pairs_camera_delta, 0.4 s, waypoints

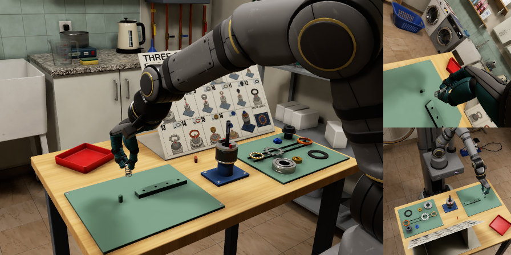R -131 73 737, 3 91 42, -76 -25 59, 7, tips 13 29 104, 21 48 105, 6 49 105. Base. Camera 422, 3 -93 -36

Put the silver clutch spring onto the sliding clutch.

position x=+86 y=-63 z=+29 rotation rx=-0.1 ry=+0.1 rz=-0.1 grip=-7 thumb thumb_x=+0 thumb_y=+5 thumb_z=-1 index index_x=-1 index_y=-3 index_z=-1 middle middle_x=+0 middle_y=-2 middle_z=-1 | base forward=+0 left=+0 turn_left=+0.0
